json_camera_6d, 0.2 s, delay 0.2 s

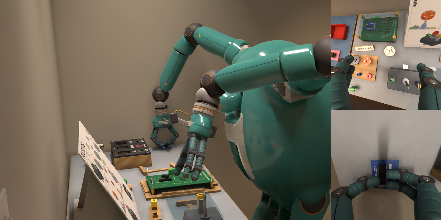R -5 160 2371, 7 97 24, -96 13 -25, 9, tips 0 -19 129, 12 8 130, -12 7 130. L 46 153 1336, -33 94 -13, -20 6 98, 126, tips 0 75 145, 12 -74 147, -12 -74 147. Base. Camera 600, -7 -98 -18
{"right": {"position": [-0.005, 0.160, 2.371], "rotation": [0.271, 0.211, -0.939, -0.960, 0.130, -0.247], "gripper": 0.009, "thumb": [0.000, -0.019, 0.129], "index": [0.012, 0.008, 0.130], "middle": [-0.012, 0.007, 0.130]}, "left": {"position": [0.046, 0.153, 1.336], "rotation": [-0.925, -0.345, -0.162, -0.195, 0.064, 0.979], "gripper": 0.126, "thumb": [0.000, 0.075, 0.145], "index": [0.012, -0.074, 0.147], "middle": [-0.012, -0.074, 0.147]}, "base": [0.000, 0.000, 0.000]}

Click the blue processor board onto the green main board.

{"right": {"position": [-0.006, 0.153, 2.369], "rotation": [0.270, 0.212, -0.939, -0.960, 0.129, -0.247], "gripper": 0.000, "thumb": [0.000, -0.014, 0.128], "index": [0.012, 0.006, 0.129], "middle": [-0.012, 0.004, 0.129]}, "left": {"position": [0.046, 0.153, 1.336], "rotation": [-0.925, -0.344, -0.162, -0.195, 0.064, 0.979], "gripper": 0.126, "thumb": [0.000, 0.075, 0.145], "index": [0.012, -0.074, 0.147], "middle": [-0.012, -0.074, 0.147]}, "base": [0.000, 0.000, 0.000]}
